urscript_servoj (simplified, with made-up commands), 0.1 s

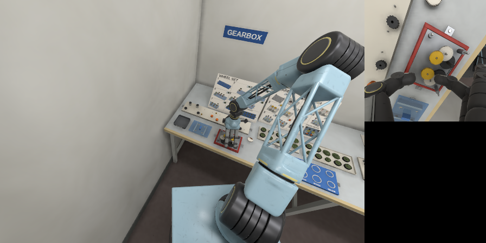R joints 39 50 27 115 -48 30 -149, 599 -167 45, -5 0 -100, -99 11 5, 40, tips 0 -33 157, 30 118 162, 0 30 160, -30 118 162. Torso joints 600. Base. Camera 15 200 931, 63 -3 -78, -5 -100 0
servoj([0.6854, 0.8675, 0.4794, 2.0158, -0.8344, 0.5180, -2.6084])
rq_move(188)
set_thumb([0.000, -0.033, 0.157])
set_index([0.030, 0.118, 0.162])
set_middle([0.000, 0.030, 0.160])
set_ring([-0.030, 0.118, 0.162])
set_torso([0.600])
set_base([0.000, 0.000, 0.0000])

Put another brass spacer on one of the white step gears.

servoj([0.7020, 0.9004, 0.4861, 1.9070, -0.7383, 0.5746, -2.5419])
rq_move(190)
set_thumb([0.000, -0.032, 0.157])
set_index([0.030, 0.124, 0.158])
set_ring([-0.030, 0.124, 0.157])
set_base([0.000, 0.000, -0.0001])
